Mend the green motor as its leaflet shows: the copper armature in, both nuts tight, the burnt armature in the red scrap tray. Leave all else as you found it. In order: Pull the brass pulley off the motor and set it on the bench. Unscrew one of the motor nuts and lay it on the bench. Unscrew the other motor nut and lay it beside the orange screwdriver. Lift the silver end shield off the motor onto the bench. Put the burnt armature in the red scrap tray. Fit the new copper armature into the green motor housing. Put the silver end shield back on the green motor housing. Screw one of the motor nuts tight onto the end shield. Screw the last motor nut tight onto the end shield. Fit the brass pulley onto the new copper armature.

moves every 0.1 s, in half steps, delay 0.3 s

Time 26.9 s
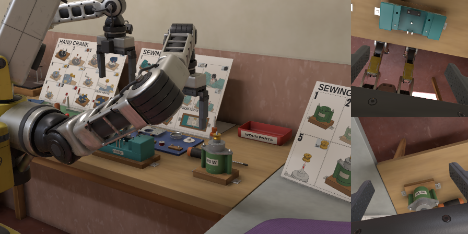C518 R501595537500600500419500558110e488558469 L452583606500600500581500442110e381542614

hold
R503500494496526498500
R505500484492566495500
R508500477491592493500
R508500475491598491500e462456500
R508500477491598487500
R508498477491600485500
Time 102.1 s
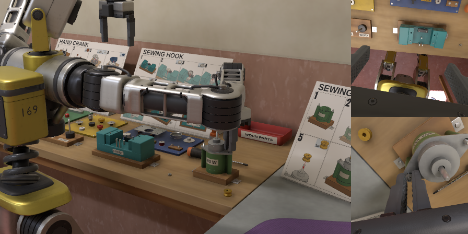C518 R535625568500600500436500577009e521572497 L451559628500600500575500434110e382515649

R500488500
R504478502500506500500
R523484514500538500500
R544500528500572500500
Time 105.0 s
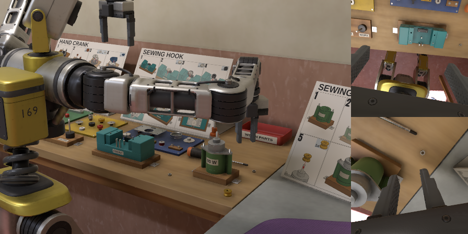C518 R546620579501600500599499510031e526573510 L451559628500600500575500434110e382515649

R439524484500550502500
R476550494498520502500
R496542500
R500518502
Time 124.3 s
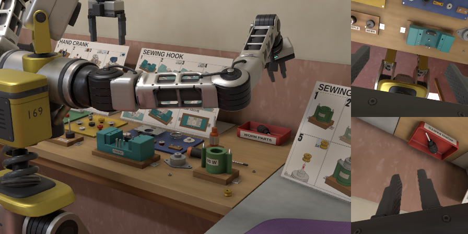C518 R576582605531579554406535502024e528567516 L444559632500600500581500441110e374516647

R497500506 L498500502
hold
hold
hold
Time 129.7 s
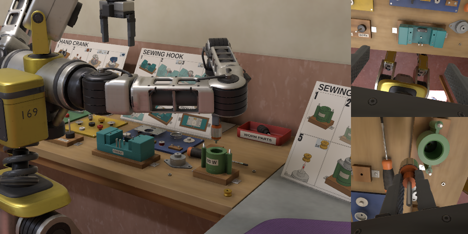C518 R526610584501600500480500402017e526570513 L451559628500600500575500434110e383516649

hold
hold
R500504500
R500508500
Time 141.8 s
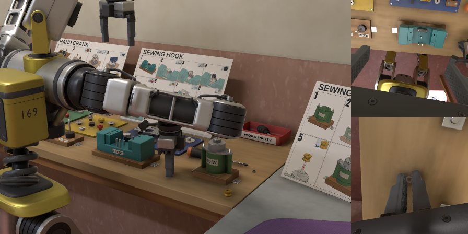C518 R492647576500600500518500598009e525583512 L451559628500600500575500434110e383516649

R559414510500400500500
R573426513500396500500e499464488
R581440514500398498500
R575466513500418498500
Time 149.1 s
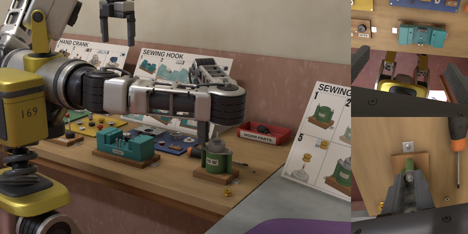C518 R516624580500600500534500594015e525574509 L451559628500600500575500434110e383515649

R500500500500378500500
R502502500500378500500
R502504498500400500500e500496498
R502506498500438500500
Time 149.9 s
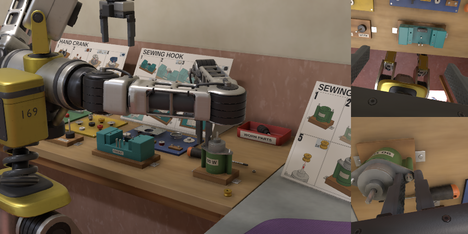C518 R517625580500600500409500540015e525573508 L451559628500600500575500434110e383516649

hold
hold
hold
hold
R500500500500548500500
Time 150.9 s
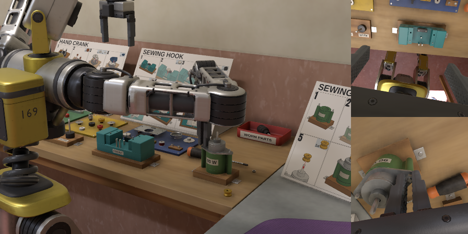C518 R517626580500600500433500574009e525574508 L451559628500600500575500434110e383516649

R500500500500620500500
R500500500500618500500
R500500500500618500500e500498498
R500500500500620500500
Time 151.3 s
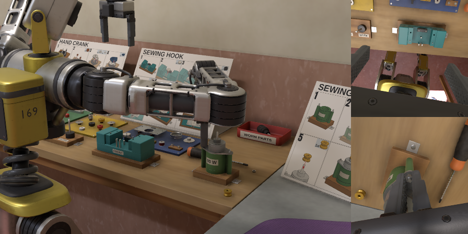C518 R517626580500600500515500599009e525574508 L451559628500600500575500434110e383515649

R500500500500620500500
R500500500500618500500
R500500502500618500500e502494500
R500500502500620500500
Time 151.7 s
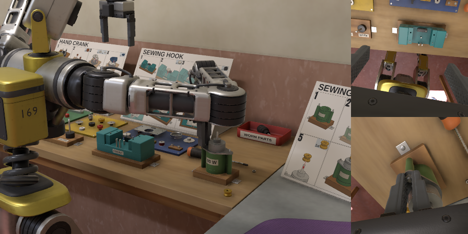C518 R517626580500600500585500552009e525574508 L451559628500600500575500434110e383515649

R500500500502620500500
R500500500502618500500
R500500500500618500500
R500500500500618500500
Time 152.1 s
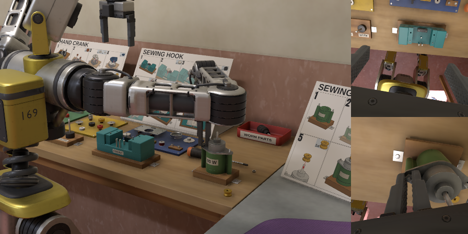C518 R517626580500600500595500468009e525574508 L451559628500600500575500434110e383516649

R500500500500620500500
R500500500500620500500e500496500
R500500500500618500500
R500500500500618500500
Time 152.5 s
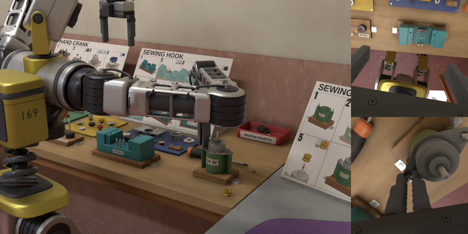C518 R517626580500600500537500407009e525574508 L451559628500600500575500434110e383516649

R500500500500620502500
R500500500500612502510
R500500500500570500506
R500498500500522500500
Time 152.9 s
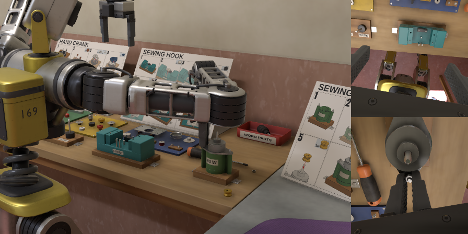C518 R517626580500600500453500412009e525574508 L451559628500600500575500434110e383515649

R498494502500478500500e502490500
R498492502500446500500
R498492502500414500500
R498494502500390500500
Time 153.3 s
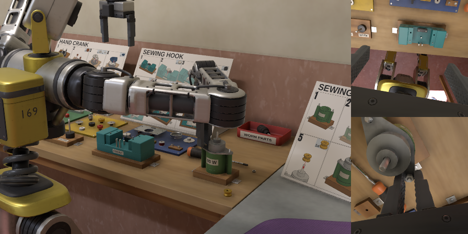C518 R517626580500600500422500437015e525575508 L451559628500600500575500434110e383515649

R498500500500380500500
R500500500500378500500
R500500500500378500500
R500500500500378500500e500496498
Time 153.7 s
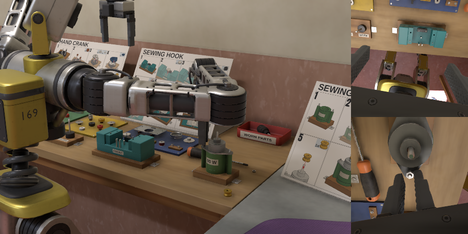C518 R516624580500600500478500402015e525574509 L451559628500600500575500434110e383516649

R500500500500380498500
R500500500500380498500
R500502500500378500500
R500500500500378500500
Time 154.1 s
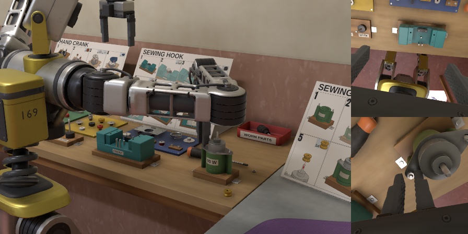C518 R516624580500600500562500422015e525574509 L451559628500600500575500434110e383516649

R500500500500378500500e500496498
R500500500500378500500
R502500500500380500500
R500500500500380500500
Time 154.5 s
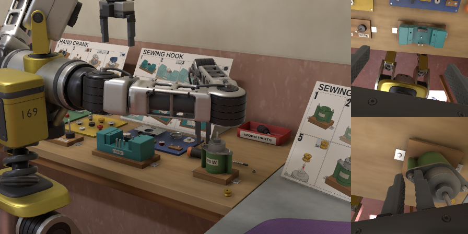C518 R516624580500600500600500499015e525574509 L451559628500600500575500434110e383516649

R500500500500378500500
R500500500500378500500e500496498
R500500500500378500500
R500500500500378500500
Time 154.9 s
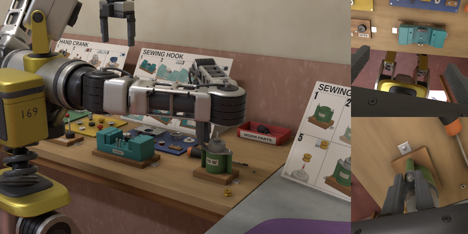C518 R516624580500600500564500577015e525574509 L451559628500600500575500434110e383516649

R500500500500380500500
R500500500500380500500
R502500498500378500500e500494498
R502502498500384498500
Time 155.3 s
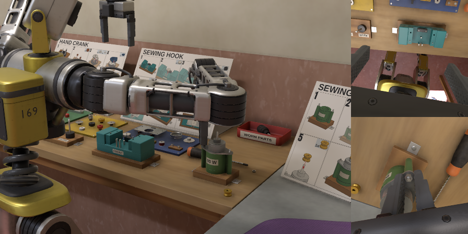C518 R516624580500600500480500598015e525574509 L451559628500600500575500434110e383515649

R502504498500418498500
R500508498500454500500
R502508500500482500500
R502506500500496500485
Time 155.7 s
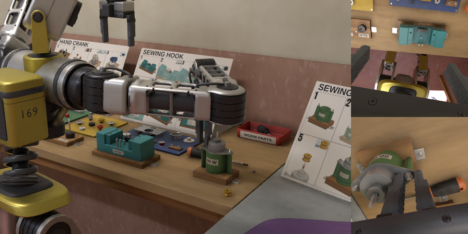C518 R517625580500600500413500550015e525573508 L451559628500600500575500434110e383516649

hold
R500500500
hold
hold
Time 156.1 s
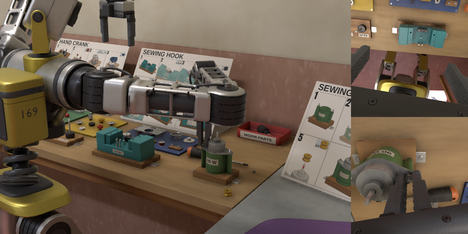C518 R517626580500600500408500538010e525574508 L451559628500600500575500434110e383516649

hold
R500500500500548500500
R500500500500596500500
R500500500500616500500
R500500500500618502500
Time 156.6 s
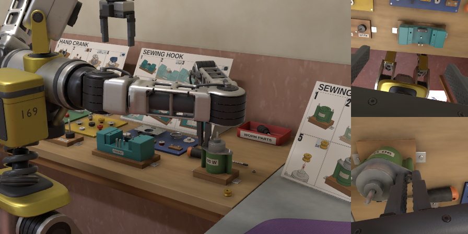C518 R517626580500600500408500539010e525574508 L451559628500600500575500434110e383516649

R498500500500618502500e500496498
R498500500500618500500
R498500500500618500500
R500500500500620500500
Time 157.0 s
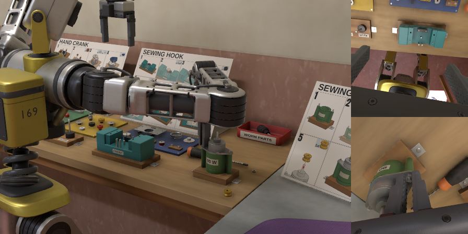C518 R517626580500600500461500592009e525575508 L451559628500600500575500434110e383516649

R500500500500620500500
R500500502500618500500e502494500
R500500502500618500500
R500500502502620500500
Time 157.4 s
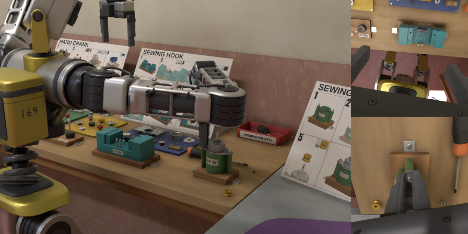C518 R517626580500600500545500589009e525575508 L451559628500600500575500434110e383515649

R500500502502620500500
R500500502500618500500
R500500502500618500500
R500500502500618500500
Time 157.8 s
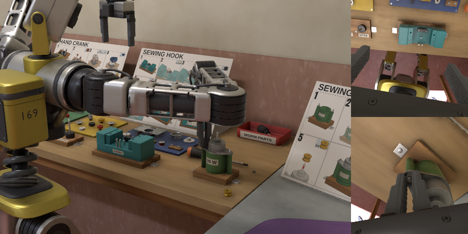C518 R517626580500600500597500522009e525574508 L451559628500600500575500434110e383516649

R500500502500618500500e500496498
R500500500500620500500
R500500500500620500500
R500500500500618500500
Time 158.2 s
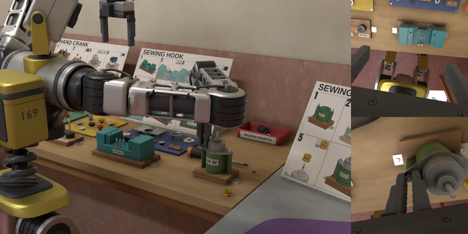C518 R517626580500600500580500440009e525575508 L451559628500600500575500434110e383516649

R500500500500618500500
R500500500500620500500
R500500500500620500500e500496498
R500500500500610500510
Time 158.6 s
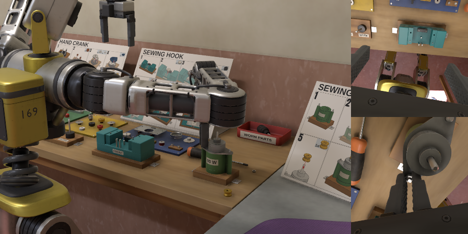C518 R517626580500600500506500400009e525575508 L451559628500600500575500434110e383516649

R500500500500570500505
hold
R500500500500504500500
R500498500500496500500
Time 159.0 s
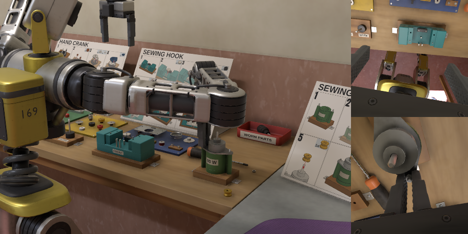C518 R517626580500600500429500430011e525575508 L451559628500600500575500434110e383515649

R500494500500474500500
R498490502500444500500
R498492502500414500500
R498496502500392500500
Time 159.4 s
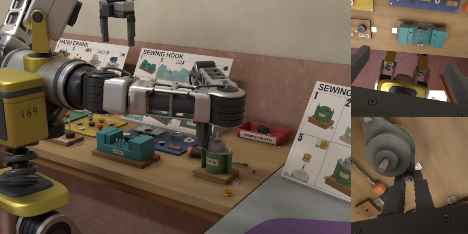C518 R517626580500600500421500438014e525575508 L451559628500600500575500434110e383515649

R498500500500382500500e500496502
R500500500500378500500
R500500500500378498500
R500500500500378498500
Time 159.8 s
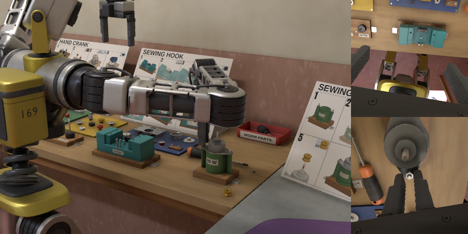C518 R516625580500600500468500405014e525575509 L451559628500600500575500434110e383515649

R500500500500378500500
R500500500500378500500
R500500500500378500500e502492500
R500500500500380500500
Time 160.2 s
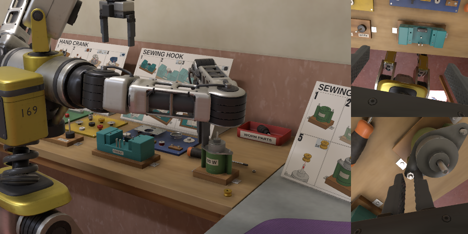C518 R516624580500600500554500416014e525574509 L451559628500600500575500434110e383515649

R502498500500380500500
R500498500500378500500
R500502500500378500500
R500502500500378500500
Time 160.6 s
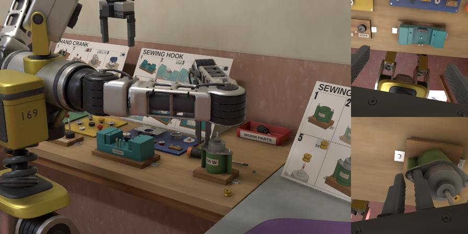C518 R516625580500600500599500489014e525574509 L451559628500600500575500434110e383517649

R500500500500378500500e500494500
R500500500500380500500
R500500500500380500500
R500502500500378500500
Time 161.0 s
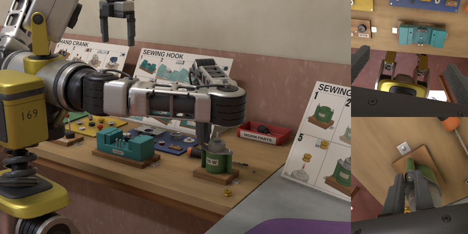C518 R517625580500600500571500570014e525575509 L451559628500600500575500434110e383516649

R500500500500378500500
R500500500500378500500
R500500500500378500500
R502502498500386500500e500492500
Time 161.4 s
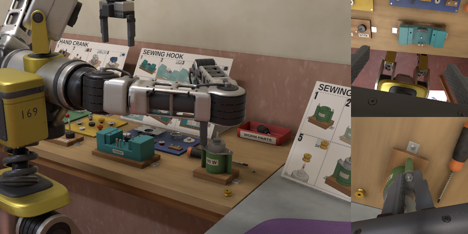C518 R516625580500600500490500600014e525574509 L451559628500600500575500434110e383516649

R502506498500418500500
R502508498500454500500
R500508500500482500500
R500504500500496500486
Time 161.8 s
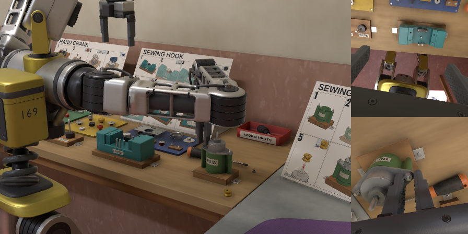C518 R517625580500600500417500556014e525574509 L451559628500600500575500434110e383516649

hold
hold
hold
hold
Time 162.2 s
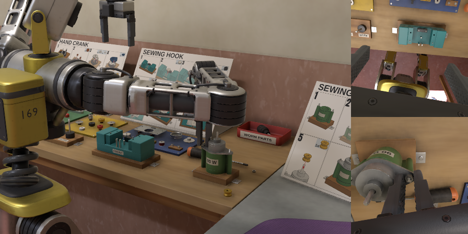C518 R517626580500600500408500538010e525574508 L451559628500600500575500434110e383516649

hold
R500500500500548500500
R500500500500596500500
R500500500500616500500
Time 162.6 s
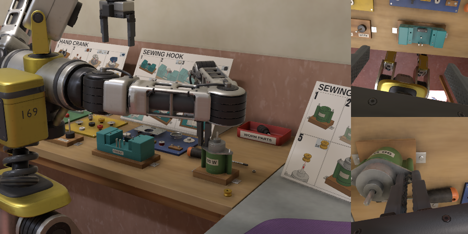C518 R517626580500600500408500538009e525574508 L451559628500600500575500434110e383516649

R500500500500618500500
R500500500500620500500
R500500500500620500500
R500500500500618500500e500496498
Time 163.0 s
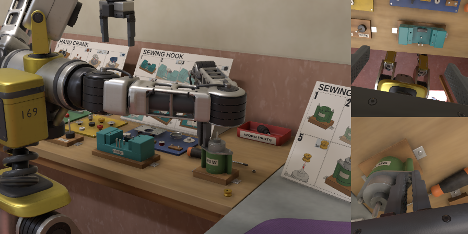C518 R517626580500600500441500581009e525574508 L451559628500600500575500434110e383516649

R500500500500618500500
R500500500500618500500
R500500500500620500500
R500500500500620500500
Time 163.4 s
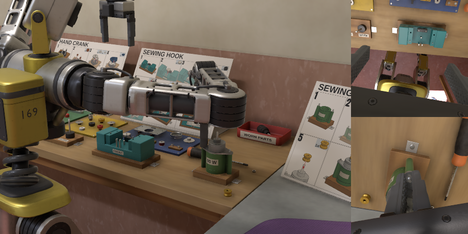C518 R517626580500600500525500597009e525575508 L451559628500600500575500434110e383516649

R500500500500618500500
R500500500500618500500e500496498
R500500500500618500500
R500500500500620500500
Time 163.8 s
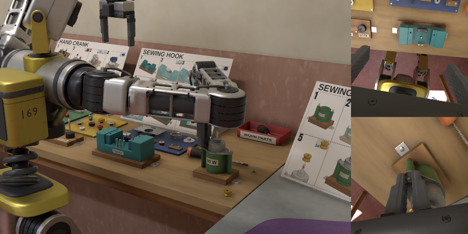C518 R517626580500600500590500543009e525575508 L451559628500600500575500434110e383516649

R500500500500620500500
R500500500500618500500
R500500500500618500500e500498498
R500500500500620500500
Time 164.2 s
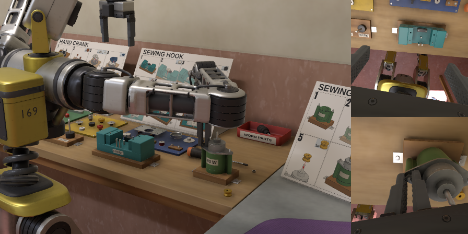C518 R517626580500600500591500459009e525575508 L451559628500600500575500434110e383515649

R500500500500620500500
R500500500500618500500
R500500500500618500500e500498498
R500500500500618500500
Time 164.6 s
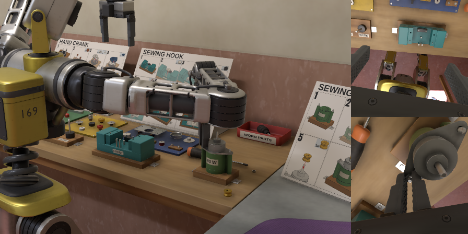C518 R517626580500600500527500404009e525575508 L451559628500600500575500434110e383515649

R500500500500612500510
R500500500500572500506
R500498500500522500500
R498494502500476500500
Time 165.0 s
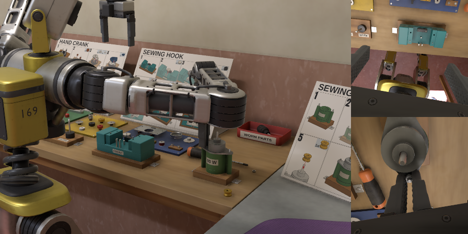C518 R517626580500600500444500417009e525575508 L451559628500600500575500434110e383515649

R498490502500444500500
R498492502500414500500e502490502
R498496502500392500500
R500498500500382500500
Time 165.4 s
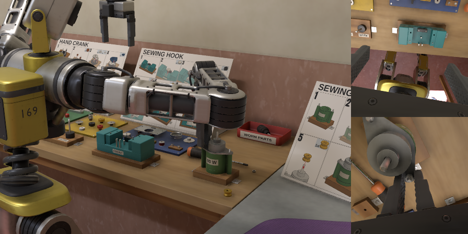C518 R517626580500600500426500433015e525575508 L451559628500600500575500434110e383515649

R500498500500378500500
R500500500500378500500
R500500500500378500500
R500500500500380500500
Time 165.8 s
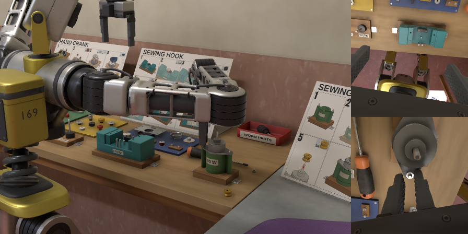C518 R516625580500600500490500401015e525574509 L451559628500600500575500434110e383516649

R500500500500380500500e500494498
R500502500500378500500
R500500500500378500500
R500500500500378500500
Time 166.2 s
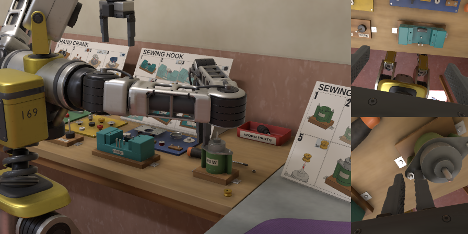C518 R516625580500600500571500429015e525575509 L451559628500600500575500434110e383516649

R500500500500378500500
R500500500500378500500
R500500500500380500500e500496496
R500500500500380500500
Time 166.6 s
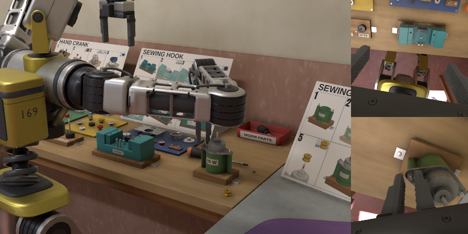C518 R516625580500600500599500511015e525575509 L451559628500600500575500434110e383516649

R500500500500378500500
R500500500500378500500
R500500500500378500500
R500500500500378500500e500496498
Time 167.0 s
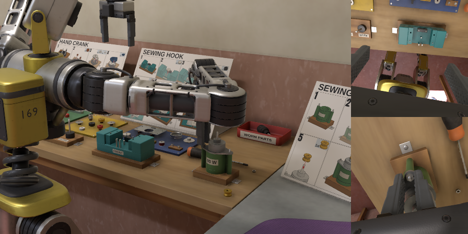C518 R516625580500600500554500584015e525574509 L451559628500600500575500434110e383516649

R500500500500378500500
R502500500500380500500
R502504498500386500500
R502506498500418500500
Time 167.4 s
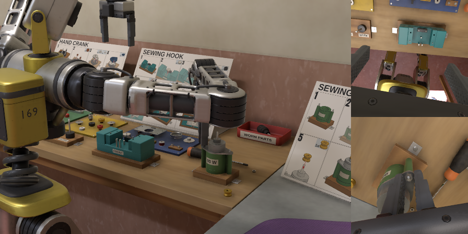C518 R516625580500600500468500595015e525574509 L451559628500600500575500434110e383516649

R502508498500454500500
R502506500500480500500
R500504500500494500485
hold
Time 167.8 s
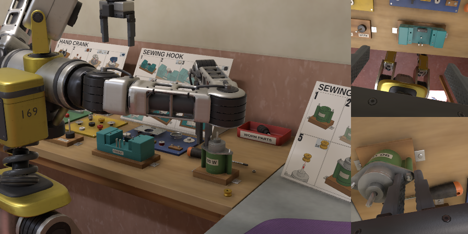C518 R517625580500600500411500546015e525575508 L451559628500600500575500434110e383516649

hold
hold
hold
hold
